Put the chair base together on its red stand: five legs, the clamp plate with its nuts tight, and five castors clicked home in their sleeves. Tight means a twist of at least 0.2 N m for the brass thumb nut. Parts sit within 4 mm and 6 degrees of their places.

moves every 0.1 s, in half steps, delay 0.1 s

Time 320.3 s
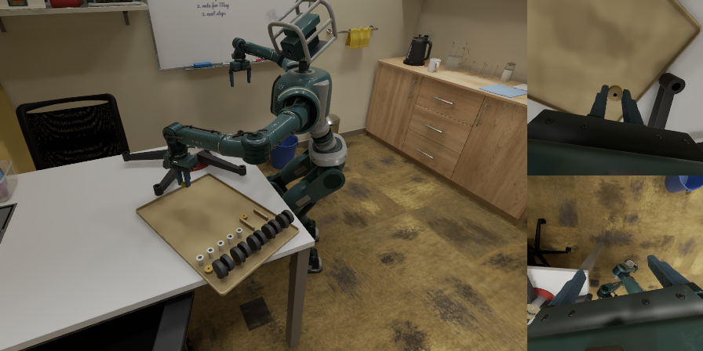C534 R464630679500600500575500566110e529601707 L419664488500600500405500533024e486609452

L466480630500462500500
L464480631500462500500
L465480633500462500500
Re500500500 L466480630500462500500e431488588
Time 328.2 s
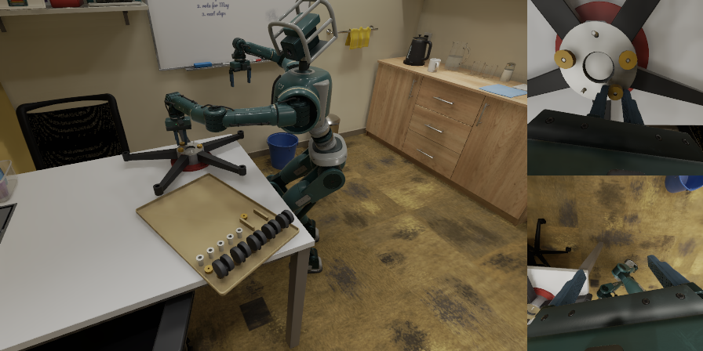C534 R464630679500600500575500566110e529602706 L401667563500600500400500503025e453610508

L496500500500628500494
L496500500501628502500e500498500
L496500500501628502500
L494500501501628502500
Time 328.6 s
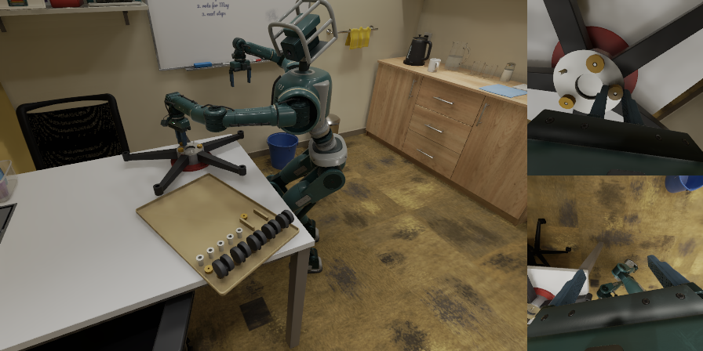C534 R464630679500600500575500566110e530601707 L401667563501600500449501586025e453610508

L494500501501628502500e500494500
L494500501501628502500
L492500502501626502500
L493500504501626502500
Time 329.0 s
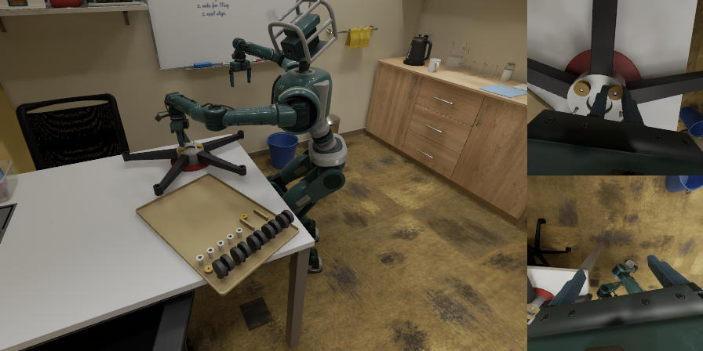C534 R464630679500600500575500566110e529602706 L401667563501600499525500597025e453610508

L495500503502628504500e499498498
L495500503501628502500
L496500502501628502500
Re500502500 L495500503501628502500e500496500
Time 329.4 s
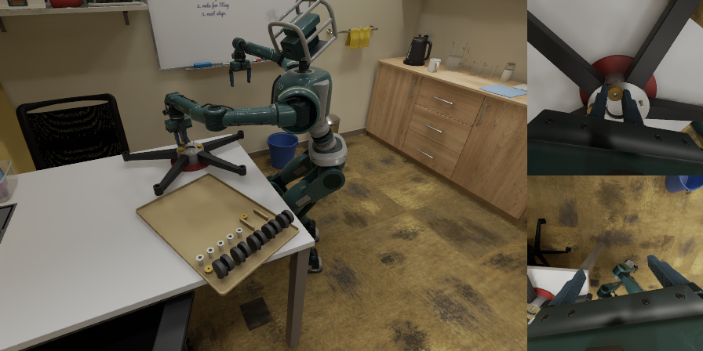C534 R464630679500600500575500566110e529601707 L401667563501600499591500541024e453610508

L496500502503628501500
L496500502501628502500
L496500502501628502500e498498501
L496500502500626500500
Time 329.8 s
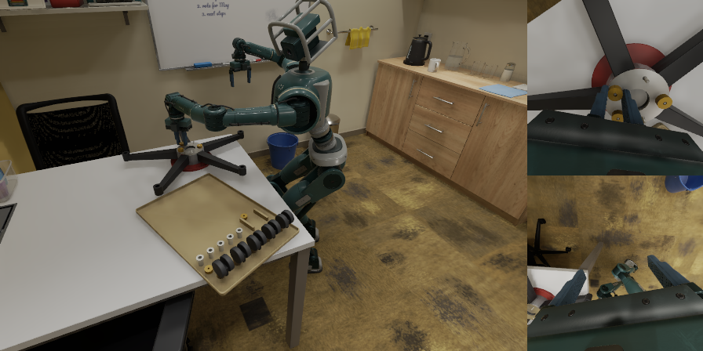C534 R464630679500600500575500566110e529601707 L401667563500600500589500454024e453610508

L496500502500626500500
L496500502501628502500e498498501
L496500502501628502500
L496500502501620502500
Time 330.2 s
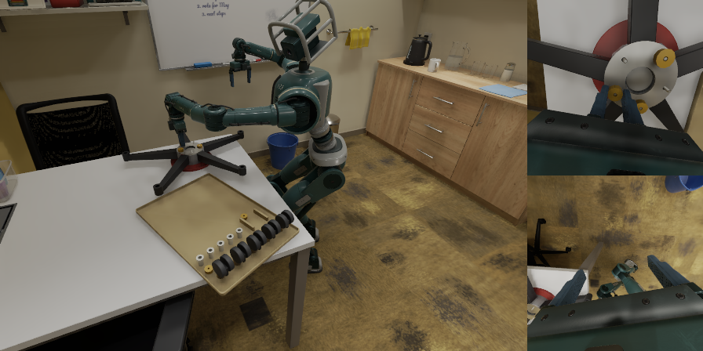C534 R464630679500600500575500566110e529602706 L401667563501600500520500402024e453610508

L496500502501578502500
L496500502501532502500
hold
hold
